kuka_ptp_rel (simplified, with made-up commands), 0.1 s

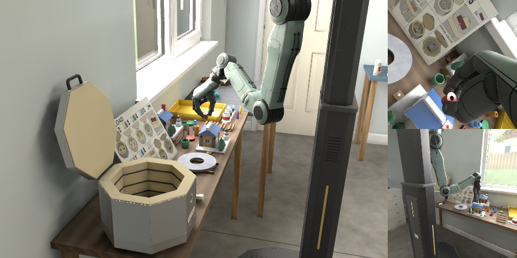R joints 46 4 115 23 -99 -58, 433 -259 178, -11 -16 -98, 95 28 -15, 12, tips 19 39 148, 31 70 151, 8 70 150, -13 51 67. Torso joints 722. Base. Camera -12 1526 846, 25 -89 -38, -96 -27 1

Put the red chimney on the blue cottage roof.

PTP_REL {A1 2.00, A2 0.98, A3 -2.22, A4 0.11, A5 0.99, A6 -1.66}
GRIP(0.2)
